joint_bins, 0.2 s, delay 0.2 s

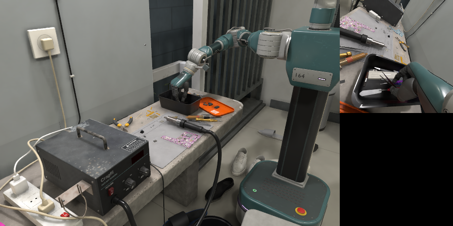R joints 94 134 -107 128 -115 45 -157, 251 -500 43, 0 0 -100, 93 -37 0, 2, tips 17 34 124, 19 59 126, 6 44 65, -10 42 57, -22 41 52. Torso joints 468. Camera 1141 178 517, -69 -58 -44, -63 77 -2

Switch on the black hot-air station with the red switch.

122 128 136 130 134 129 128 12 128 129 128 128 127 128 128 128 128 128 128 129 128 128 128 129
